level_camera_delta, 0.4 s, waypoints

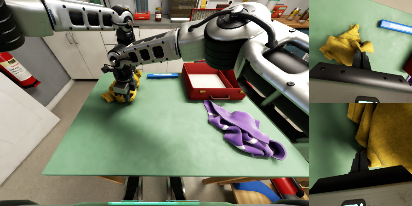R -131 358 344, -10 99 6, 17 -4 98, 2. L -107 280 465, 0 99 15, 100 0 0, 4. Base. Head 0 49. Camera 402, 0 75 66, 100 0 0

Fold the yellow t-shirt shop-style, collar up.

R520448491495491503498 L491459494498500500499 B500500500
